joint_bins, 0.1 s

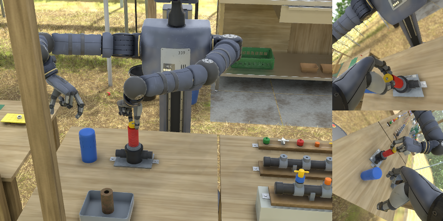R joints 114 78 -100 97 121 -77 -74, 489 -375 202, 28 -10 -95, 6 99 -9, 79, tips 15 -1 124, 23 94 125, 6 94 125, -10 40 66, -21 39 60. L joints 94 -16 -84 35 125 -107 -102, 481 -131 163, -2 0 -100, 95 32 -2, 20, tips 19 -29 124, 24 -61 125, 6 -68 126, -10 -43 56, -22 -42 51. Torso joints 650. Base. Camera 1762 42 930, -87 -4 -49, -5 100 0

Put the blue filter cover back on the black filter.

128 128 128 128 128 128 128 210 128 128 128 128 128 128 128 128 128 128 128 128 128 128 128 128 131 128 135 128 134 135 15 132 136 131 128 127 129 128 121 131 128 128 128 129 128 129 128 128 128 128
